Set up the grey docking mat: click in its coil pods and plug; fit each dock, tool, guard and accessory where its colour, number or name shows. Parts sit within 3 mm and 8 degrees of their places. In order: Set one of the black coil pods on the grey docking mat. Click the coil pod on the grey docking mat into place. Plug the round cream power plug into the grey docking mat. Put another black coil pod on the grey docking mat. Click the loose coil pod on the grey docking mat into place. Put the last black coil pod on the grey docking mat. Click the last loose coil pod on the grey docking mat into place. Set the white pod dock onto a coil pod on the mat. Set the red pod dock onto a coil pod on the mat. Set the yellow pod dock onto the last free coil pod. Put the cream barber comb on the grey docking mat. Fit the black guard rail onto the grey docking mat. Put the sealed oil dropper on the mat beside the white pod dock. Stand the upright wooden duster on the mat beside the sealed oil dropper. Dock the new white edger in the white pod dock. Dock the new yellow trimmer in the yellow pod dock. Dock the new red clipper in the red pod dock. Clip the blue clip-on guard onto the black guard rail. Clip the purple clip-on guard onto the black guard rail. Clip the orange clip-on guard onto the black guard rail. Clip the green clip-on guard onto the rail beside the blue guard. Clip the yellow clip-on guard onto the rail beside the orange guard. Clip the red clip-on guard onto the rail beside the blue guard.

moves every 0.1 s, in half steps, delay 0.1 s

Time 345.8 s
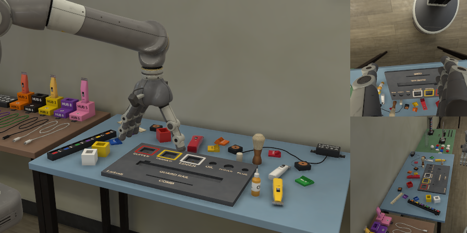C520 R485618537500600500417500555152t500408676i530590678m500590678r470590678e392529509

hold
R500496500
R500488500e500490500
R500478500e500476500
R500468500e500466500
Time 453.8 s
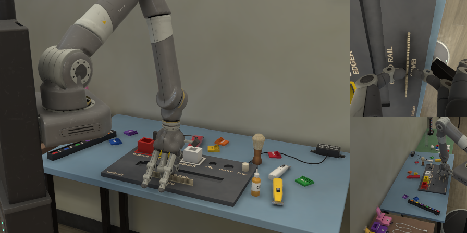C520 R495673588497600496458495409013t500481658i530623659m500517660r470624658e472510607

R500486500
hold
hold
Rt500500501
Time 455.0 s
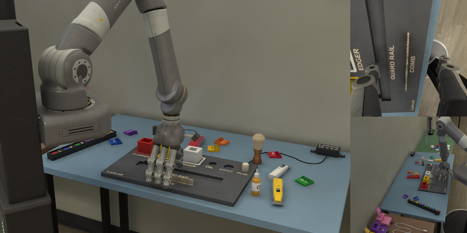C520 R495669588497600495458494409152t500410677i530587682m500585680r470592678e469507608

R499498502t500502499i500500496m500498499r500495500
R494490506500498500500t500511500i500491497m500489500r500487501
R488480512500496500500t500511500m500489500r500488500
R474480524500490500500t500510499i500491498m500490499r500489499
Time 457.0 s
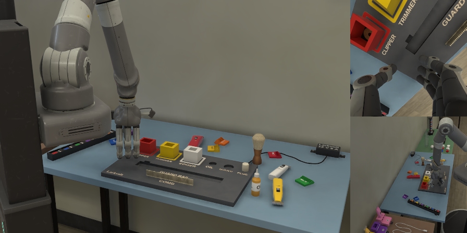C520 R455665624498600497515498401051t500459676i530533678m500533678r470534678e432501616

R453502542503480499500t500503500i500499500m500499500r500499500
R453500542503480499500t500502500
R454498540502482501500t500505500i500499500m500498500r500498500
R455500543502482501500t500501500i500501500m500501500r500500499
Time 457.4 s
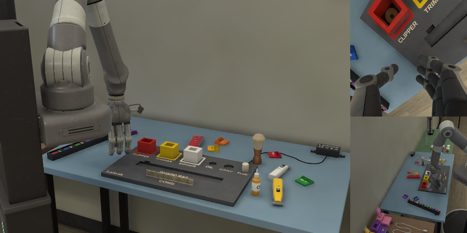C520 R444665634499600498529498404047t500462676i530532678m500532678r470532678e421502618

R456500541502480501500t500503500i500499500m500499500r500499500
R454500540502482501500i500501500m500501500r500501500
R454500540501482498500
R455500543501480498500
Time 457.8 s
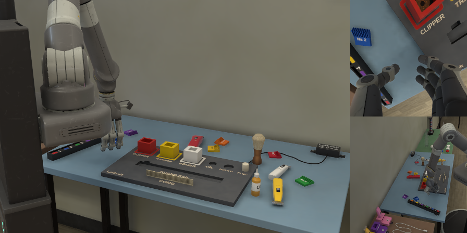C520 R434666643499600498543499410044t500464676i530532678m500532678r470532678e411504618

R455500543502480501500
R456500541502482501500
R454500540502482501500
R453500542502482501500
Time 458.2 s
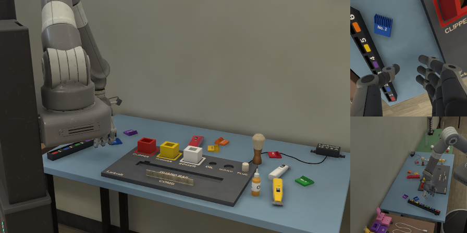C520 R424666652499600499556500417044t500465676i530533678m500532678r470532678e402507618

R455500543501482498500
R456502541501480498500
R453502542502480501500
R454502540502482501500
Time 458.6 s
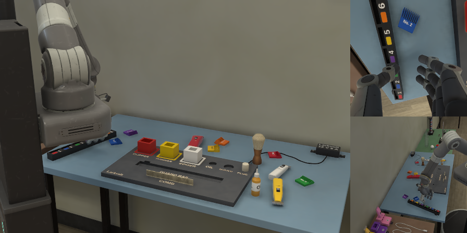C520 R414666662500600499568500426044t500465676i530533678m500532678r470532678e394510618

R457504539503482499500
R465510530500486500500
R479514520500492500500
R490510508502496501500
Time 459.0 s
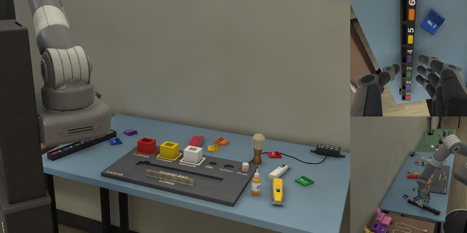C520 R405668669500600499576499435044t500465676i530533678m500532678r470532678e388514619

hold
hold
hold
hold
hold
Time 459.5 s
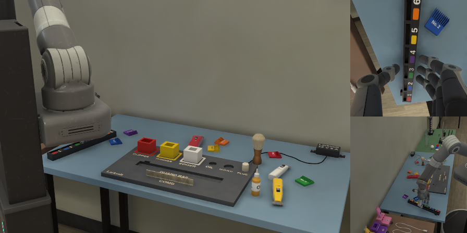C520 R404669670500600500577500436044t500465676i530533678m500532678r470532678e388515620

R502498501
hold
hold
R501500498
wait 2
R502512501
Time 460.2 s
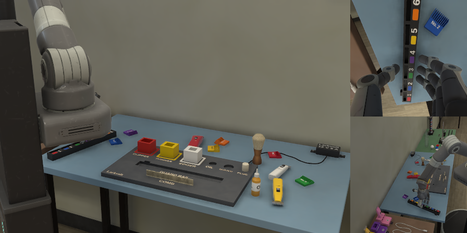C520 R405668670500600500577500436044t500465676i530533678m500532678r470532678e388515620

R502526501
R503530499
R500526500
R498516499
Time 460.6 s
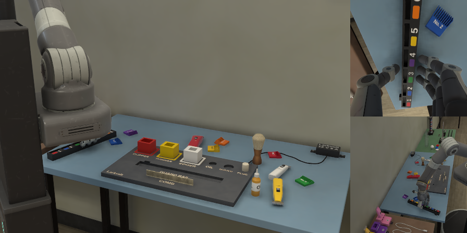C520 R405674670500600500577500436044t500465676i530533678m500532678r470532678e389518623

R500504500
hold
hold
Rt500509500i500492500m500492500r500492500
Rt500502500i500499500m500499500r500499500
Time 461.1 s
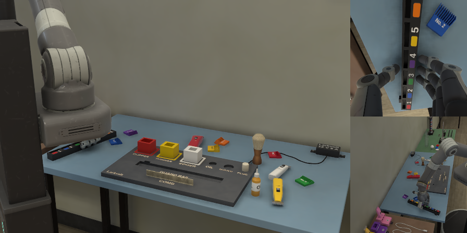C520 R405675670500600500577500436044t500465676i530532678m500532678r470532678e389520624

Rt500506498i500497499m500497499r500497499
Rt500505500i500495500m500495500r500496500
Ri500496500m500495500r500496500
Rt500498501i500500501m500501501r500501501
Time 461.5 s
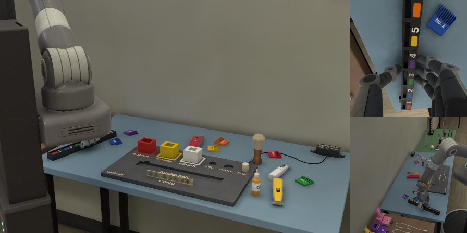C520 R405675670500600500577500436033t500471676i530527678m500527678r470527678e389520624

Rt500505498i500499499m500499499r500499499
Rt500511496i500496498m500496498r500496498
Rt500515495i500494498m500493498r500494498
Rt500513496
R500492500t500513496i500493499m500492498r500493499
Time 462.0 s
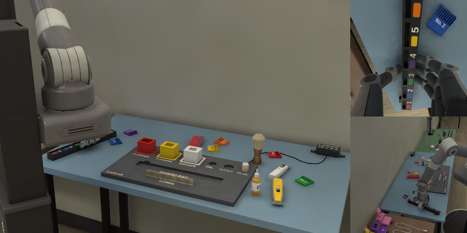C520 R405675670500600500577500436032t500472675i530527677m500527678r470527677e389520624

R500478500
R504454498500502500500i500493498
R510428492500504500500
R526426481500510500500
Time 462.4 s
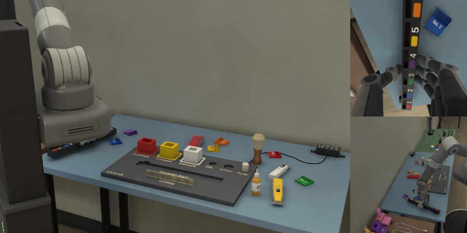C520 R405670670500600500576500435031t500472675i530527678m500527678r470527678e389516621

R550440468497518501500
R569460456497526501500
R578478449497530501500
R579488448497530501500
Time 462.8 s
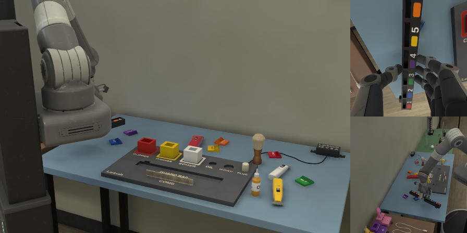C520 R415657663499600500567500426031t500472675i530527678m500527678r470527678e393505614

R581492449497530501500
R579496448497530501500
R579496448497530501500
R580494446497530501500
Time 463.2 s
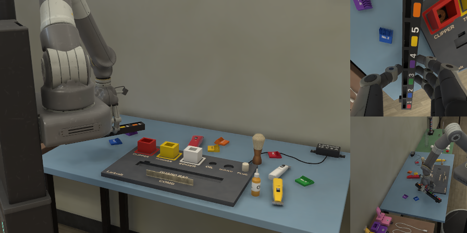C520 R433655652498600499548500412031t500472675i530527678m500527678r470527678e403500613

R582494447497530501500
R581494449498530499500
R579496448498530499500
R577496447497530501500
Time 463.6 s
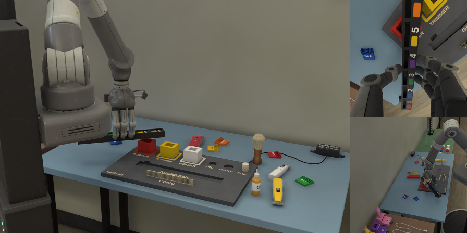C520 R451654640497600498526499403031t500472675i530527678m500527678r470527678e414498613

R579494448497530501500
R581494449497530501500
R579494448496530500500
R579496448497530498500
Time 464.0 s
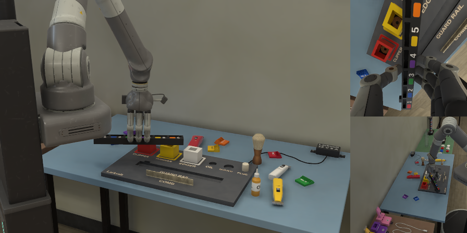C520 R469653628496600497502497400031t500472675i530527678m500527678r470527678e426498613

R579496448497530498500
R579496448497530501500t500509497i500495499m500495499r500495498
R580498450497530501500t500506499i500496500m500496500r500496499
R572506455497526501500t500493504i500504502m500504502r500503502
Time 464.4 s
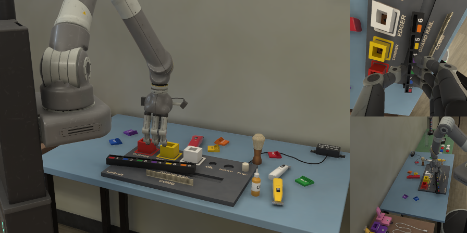C520 R487652617495600496479495402012t500484671i530520676m500519676r470520676e437500614

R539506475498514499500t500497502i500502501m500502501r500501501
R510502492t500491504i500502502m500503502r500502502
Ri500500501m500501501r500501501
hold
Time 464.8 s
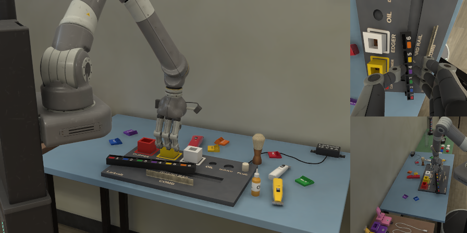C520 R496653610494600496467494406016t500481674i530522677m500521677r470521677e443503616

hold
Rt500496500i500503500m500503500r500503500
Rt500488500i500511500m500511500r500511500
hold
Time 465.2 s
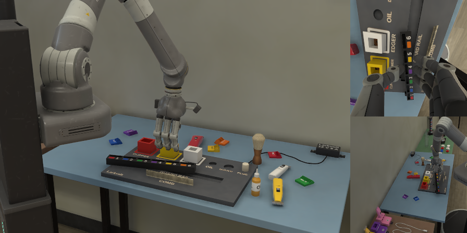C520 R496653611495600495467494406022t500476676i530522678m500522678r470522678e443503616

hold
hold
hold
hold
